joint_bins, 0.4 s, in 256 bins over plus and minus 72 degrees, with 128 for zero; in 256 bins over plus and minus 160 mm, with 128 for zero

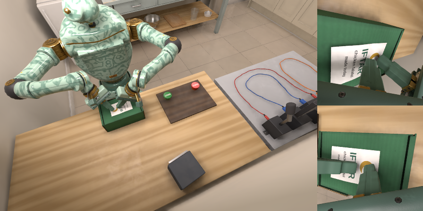R joints 113 35 -84 109 -119 86 35, 567 -55 99, 28 35 -89, 32 -91 -26, 0. L joints 114 28 -90 89 -79 70 -147, 570 -13 104, -7 -64 -76, -2 -76 65, 0. Torso joints 148. Base. Camera 1039 37 752, -50 18 -84, 38 92 -3

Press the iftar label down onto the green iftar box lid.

128 128 128 128 128 128 128 0 128 128 128 128 128 128 128 0 128 128 128 128
